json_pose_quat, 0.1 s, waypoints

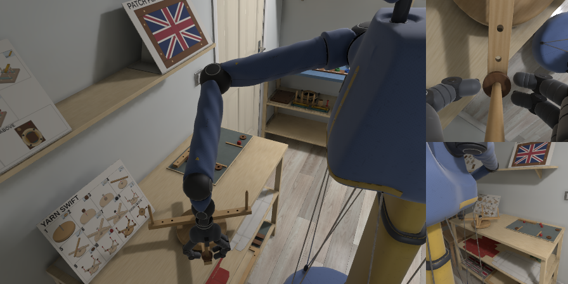R 545 327 92, 1 -2 -100, -91 -42 0, 43, tips 0 -34 159, 15 32 160, -15 32 160. Base. Camera 282 994 1112, 25 -78 -58, -96 -28 -4
{"arm": {"position": [0.545, 0.327, 0.092], "rotation": [0.004, 0.843, -0.537, 0.009], "gripper": 0.043, "thumb": [0.000, -0.034, 0.159], "index": [0.015, 0.032, 0.160], "middle": [-0.015, 0.032, 0.160]}, "base": [0.000, 0.000, 0.000]}

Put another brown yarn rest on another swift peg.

{"arm": {"position": [0.546, 0.328, 0.113], "rotation": [0.005, 0.843, -0.537, 0.001], "middle": [-0.015, 0.031, 0.160]}}
